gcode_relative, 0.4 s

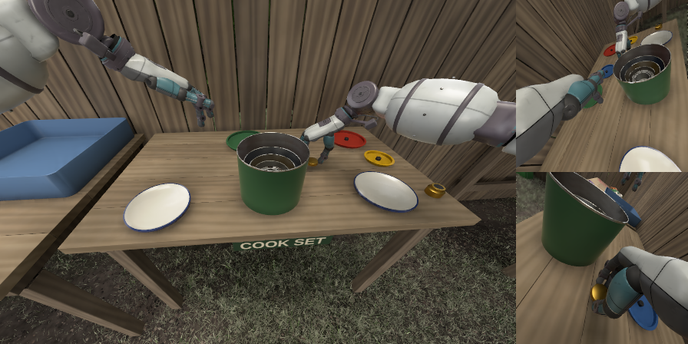R 798 -248 57, 1 2 -100, 18 98 3, 37, tips 22 23 153, 34 81 155, 8 81 155. L 722 175 239, 0 0 -100, -64 76 0, 0, tips 73 -128 91, 30 -112 155, 6 -160 147. Base. Head -4 39. Camera 264 -6 438, 77 -5 -63, -7 -100 0

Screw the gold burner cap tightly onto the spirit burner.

T1 G91 G1 X-37.0 Y-88.4 Z5.9 A0.2 B0.2 C-4.0 S22.2
